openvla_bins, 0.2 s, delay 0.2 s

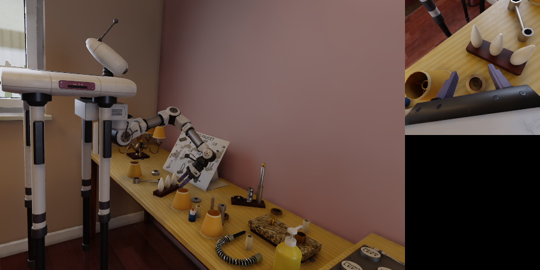R -123 268 1485, -72 69 2, -18 -21 96, 69. Base. Camera 637, 9 -98 -19

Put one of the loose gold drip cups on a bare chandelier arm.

129 132 130 127 151 111 160 128 128 128
